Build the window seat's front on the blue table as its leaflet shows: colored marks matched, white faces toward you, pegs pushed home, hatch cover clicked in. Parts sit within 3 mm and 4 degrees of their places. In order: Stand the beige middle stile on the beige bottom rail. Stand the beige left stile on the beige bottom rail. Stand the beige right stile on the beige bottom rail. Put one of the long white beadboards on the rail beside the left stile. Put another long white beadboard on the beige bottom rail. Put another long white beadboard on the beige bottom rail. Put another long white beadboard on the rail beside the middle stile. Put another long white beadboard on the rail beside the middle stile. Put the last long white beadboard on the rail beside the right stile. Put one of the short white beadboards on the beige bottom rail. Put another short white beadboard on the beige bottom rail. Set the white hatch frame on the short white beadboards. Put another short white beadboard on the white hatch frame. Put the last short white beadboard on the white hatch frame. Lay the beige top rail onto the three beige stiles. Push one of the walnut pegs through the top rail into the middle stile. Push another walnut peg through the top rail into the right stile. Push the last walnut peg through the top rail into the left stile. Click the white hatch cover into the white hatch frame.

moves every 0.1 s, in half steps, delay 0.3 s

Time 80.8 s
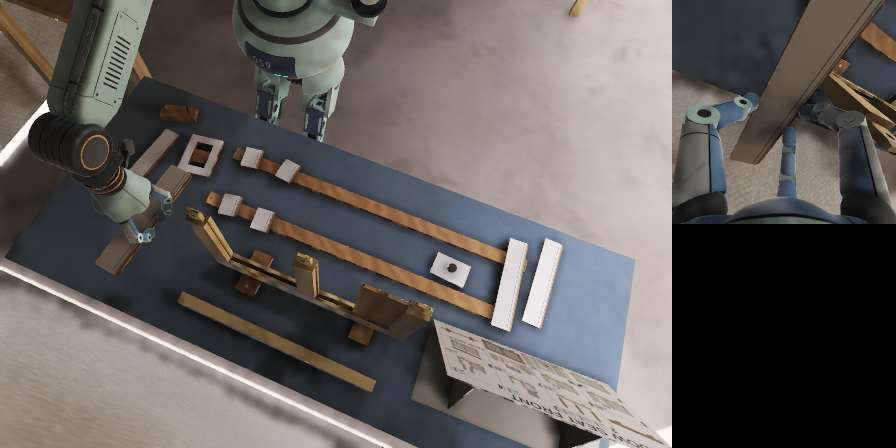C568 R413682329502600499589497455044t500461647i518519644m483519644e441592407

R531398509510510525500
R544432502510516541500
R553466493509522555500
R555488489502520562500
R557500490495516566500
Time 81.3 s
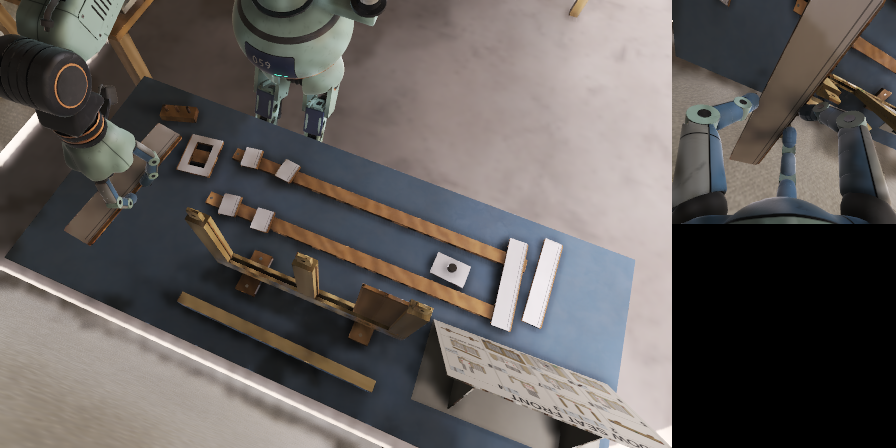C568 R417653333492600502587508452044t500461647i518519644m483519644e448580414

R557504492487510565500
R557506492481504564500
R555506491474496562500
R553508493470488557500
R553506495467478551500
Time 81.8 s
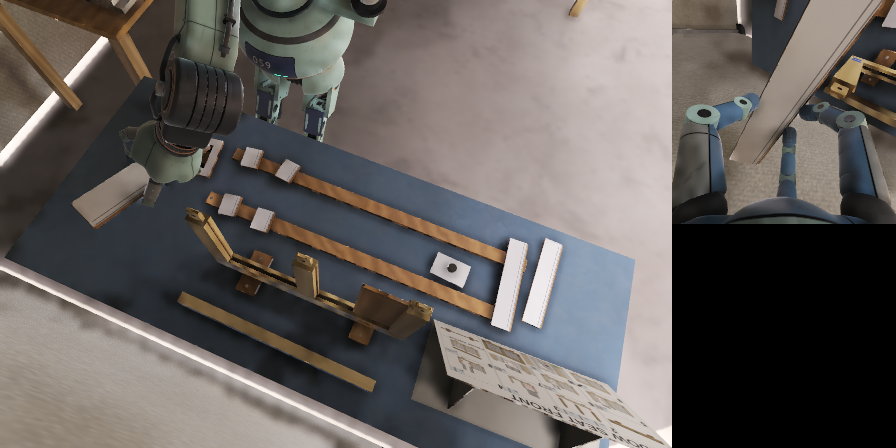C568 R430647331440580505561549438044t500461647i518519644m483519644e466578413

R553506495461470546500
R551504495458464536500
R549504495457460526500
R547502495456454516500
R547502495457450506500
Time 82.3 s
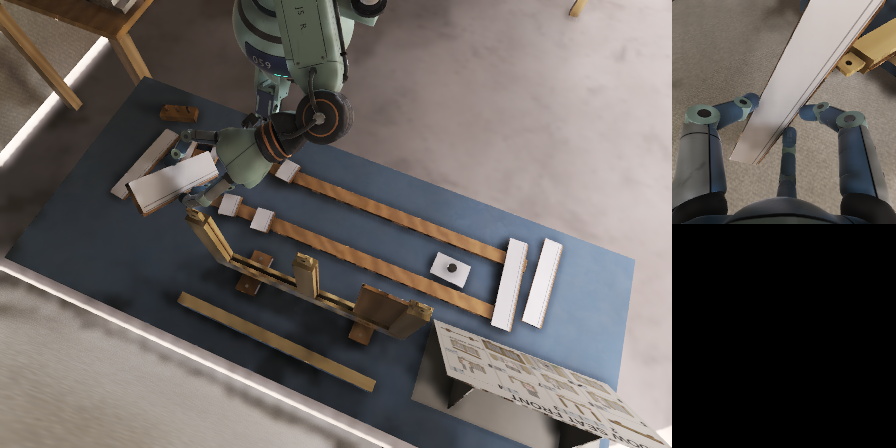C568 R444648328411537474544555429044t500461647i518519644m483519644e480577415

R545504494460448496500
R541506492463450486500
R541526492466450477500
R541550492471450473500
R531580495480462476500
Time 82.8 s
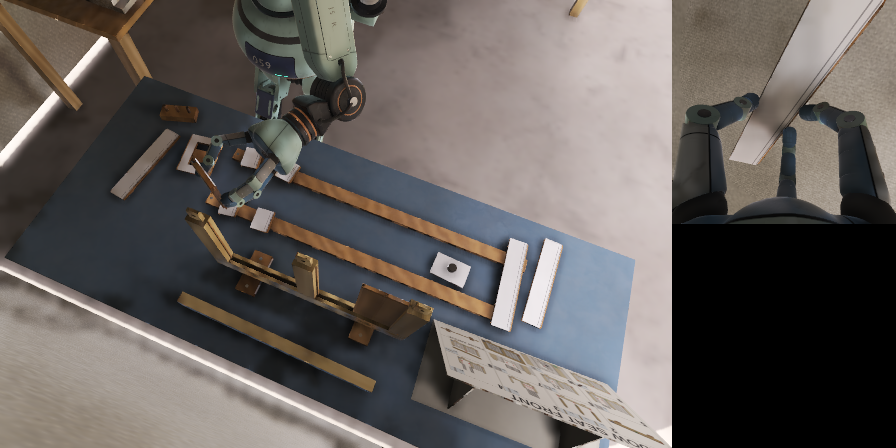C568 R458648326430508429569532435044t500461647i518519644m483519644e482573419

R518602498490478483500
R508610497495488491500
R502614498
R498610500
R498612500
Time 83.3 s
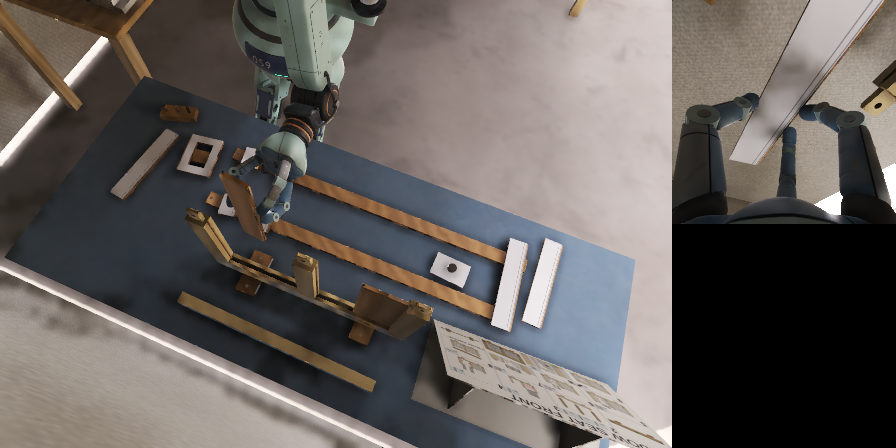C568 R468664324462501408592502462044t500461647i518519644m483519644e481582410

R497600492
R493588485
R490562481
R490538481
R495518489
